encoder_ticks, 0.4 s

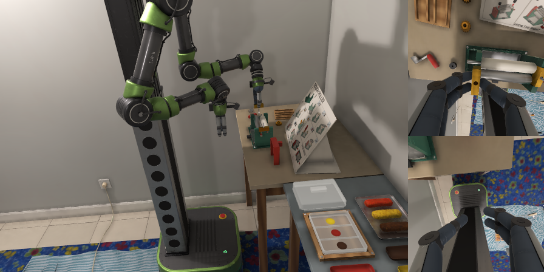R joints -33 -37 128 33 -72 118, 202 -78 995, -1 -4 -100, 0 -100 4, 28, tips 0 -24 146, 12 22 147, -12 22 147. L joints 10 -7 103 38 -101 85, 409 220 966, 0 4 -100, 0 -100 -4, 9, tips 0 13 145, 12 -13 146, -12 -13 147. Torso joints 830. Base. Camera 205 -1260 1659, -6 86 -50, 99 0 -12
1674,1625,3507,2425,1234,3390,28,0,-24,146,12,22,147,-12,22,147,2165,1965,3217,2475,901,3016,9,0,13,145,12,-13,146,-12,-13,147,830,0,0,2048

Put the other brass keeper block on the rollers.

1674,1625,3507,2425,1234,3390,29,0,-23,146,12,22,147,-12,22,147,2172,1966,3195,2485,913,2991,0,0,-1,139,12,-2,142,-12,-1,142,830,0,0,2048
